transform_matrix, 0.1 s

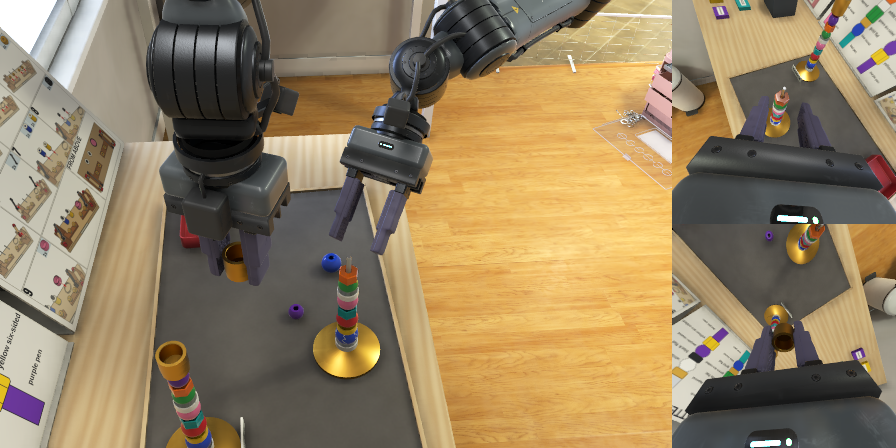R 572 -212 285, 0 0 -100, 67 74 0, 29. L 513 -56 196, 51 -61 -61, -77 -64 0, 42. Base. Camera 973 -292 738, -64 29 -71, 41 91 0
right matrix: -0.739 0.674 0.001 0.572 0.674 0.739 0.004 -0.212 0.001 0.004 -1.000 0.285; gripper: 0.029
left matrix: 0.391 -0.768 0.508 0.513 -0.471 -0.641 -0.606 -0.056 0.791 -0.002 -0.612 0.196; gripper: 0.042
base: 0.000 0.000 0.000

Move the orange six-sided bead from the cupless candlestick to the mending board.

right matrix: -0.739 0.674 0.001 0.573 0.674 0.739 0.003 -0.212 0.001 0.003 -1.000 0.285; gripper: 0.000
left matrix: 0.393 -0.768 0.506 0.514 -0.472 -0.641 -0.605 -0.055 0.789 -0.001 -0.614 0.197
